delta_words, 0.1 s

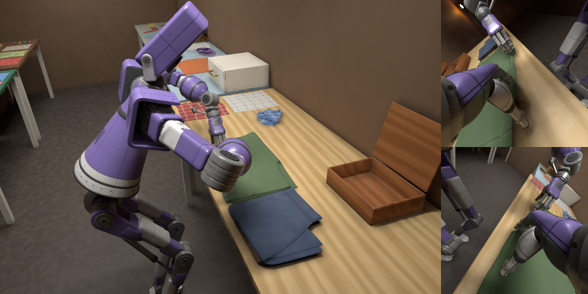R -33 786 1134, 0 100 1, -30 -1 96, 96, tips 15 -11 123, 21 103 125, 4 105 125, -13 105 122. L -63 785 1406, 0 100 0, -30 0 95, 96, tips 15 10 124, 21 -104 125, 4 -105 125, -13 -105 122. Base. Camera 820, -3 49 87, 100 5 0

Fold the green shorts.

R right 3 up 1 near 5 close 17t500512502i500489501m500488500r500489500 L right 25 up 5 near 9 close 20t500487500i500513501m500512500r500511499 B500500500
